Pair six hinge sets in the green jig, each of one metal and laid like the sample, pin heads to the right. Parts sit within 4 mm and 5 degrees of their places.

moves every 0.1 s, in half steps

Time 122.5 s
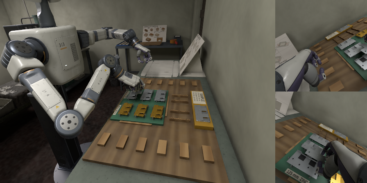C527 R490595440510596526598495481013t517528606i517567608m506544563r490542556l478542551e430590366 L507577503499597475405507530004t518466607i518439608m506456574r490460566l479461559e434532591

R463518562500500498500
R480526534 L500508500
R492522512
hold
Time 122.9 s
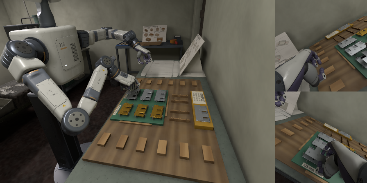C527 R483600451511596526598494481013t517528606i517567608m506544563r490542556l478542551e430593372 L507579505499597475405507531004t518466607i518439608m506456574r490460566l479461559e434532591

hold
hold
R503506506500500502500
R504512511
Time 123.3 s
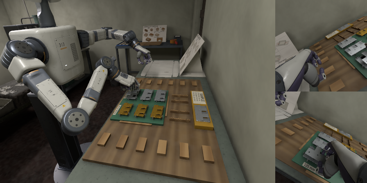C527 R484601452510596526598495481013t517528606i517567608m506544563r490542556l478542551e430593373 L507579505499597475405507530004t518466607i518439608m506456574r490460566l479461559e434532591

R502518510
R501518504
R500516500
R500514500
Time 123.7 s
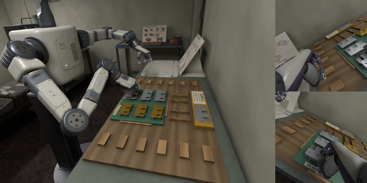C527 R484604453510596526598495481013t517528606i517567608m506544563r490542556l478542551e429594373 L507579505499597475405507530004t518466607i518439608m506456574r490460566l479461559e434532591

R500512500
R500512500
hold
hold
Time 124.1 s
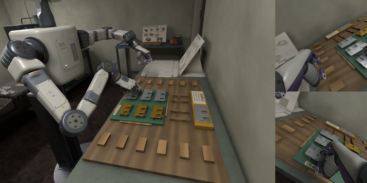C527 R484606453510596526598495481013t517528606i517567608m506544563r490542556l478542551e428595373 L507579505499597475405507530004t518466607i518439608m506456574r490460566l479461559e434532591

hold
Rt500506498i501494498r500501500
Rt500502499i500498499r500501500
Rt500499500i500501500r500499500
Rt500497500i500503500r500499500
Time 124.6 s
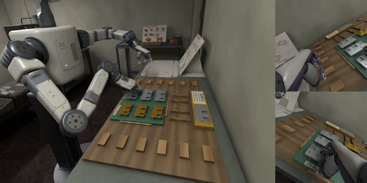C527 R484606453510596526598495481013t517528606i517567608m506544563r490543556l478542551e428595373 L507579505499597475405507530004t518466607i518439608m506456574r490460566l479461559e434532591

hold
Rm500499504r500499502l500499501
Rm500499507r500499506l501498505
R500492500m500498507r500499506l500498504
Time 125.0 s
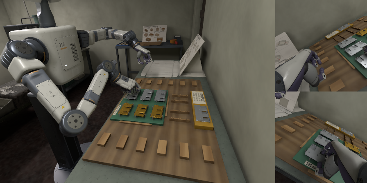C527 R484606453510596526598495481017t517525607i517570608m506543566r490541558l478541552e428595373 L507579505499597475405507530004t518466607i518439608m506456574r490460566l479461559e434532591

R500478500m500500506l501498504
R500458498i500499500m500501505r500500502l501499504
R498440492r500500502l501499504e527478503
R496426478r500500502l500500503e529472494
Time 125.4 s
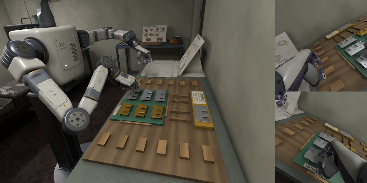C527 R484598452510596526598495481017t517525607i517569608m506544574r490541563l479539558e431593374 L507579505499597475405507530004t518466607i518439608m506456574r490460566l479461559e434532591

R491422463r500500502e526470485
R488424447r500500502
R484430438
R483438434
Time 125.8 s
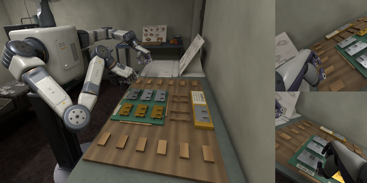C527 R481584443510596526598495481017t517525607i517569608m506544574r490541566l478539559e435587369 L507579505499597475405507530004t518466607i518439608m506456574r490460566l479461559e434532591

R484448440e501468451
R489474455e496468450
R495500473e492478459
Re492494477
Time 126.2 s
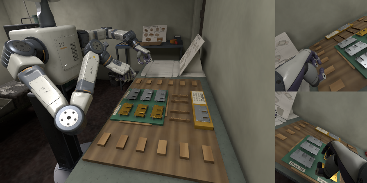C527 R479578434510596526598495481017t517525607i517569608m506544574r490541566l478539559e434582360 L507579505499597475405507530004t518466607i518439608m506456574r490460566l479461559e434531591

hold
hold
R500502500
hold
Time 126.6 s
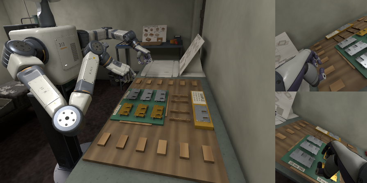C527 R479578433510596526598495481017t517525607i517569608m506544574r490541566l478539559e433582360 L507579505499597475405507530004t518466607i518439608m506456574r490460566l479461559e434532591

hold
hold
hold
hold
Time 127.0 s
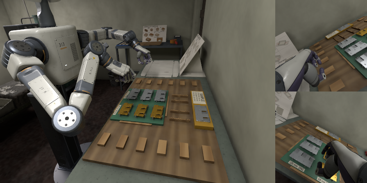C527 R479578433510596526598495481017t517525607i517569608m506544574r490541566l478539559e433582360 L507579505499597475405507530004t518466607i518439608m506456574r490460566l479461559e434532591

hold
hold
hold
hold
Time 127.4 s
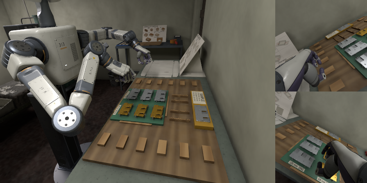C527 R479578433510596526598495481017t517525607i517569608m506544574r490541566l478539559e433582360 L507579505499597475405507530004t518466607i518439608m506456574r490460566l479461559e434532591

done
